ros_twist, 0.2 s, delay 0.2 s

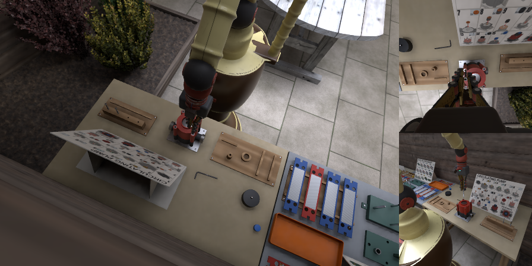R 477 13 1031, 1 0 -100, 0 -100 0, 9. Base. Camera 827 124 1756, -41 -9 -91, -39 92 8

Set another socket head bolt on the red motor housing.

twist: {linear: {x: -0.011, y: 0.010, z: -0.018}, angular: {x: 0.00, y: 0.00, z: 0.00}}
gripper: {position: 0.000}
cmd_vel: {linear: {x: 0.000, y: 0.000}, angular: {z: 0.00}}
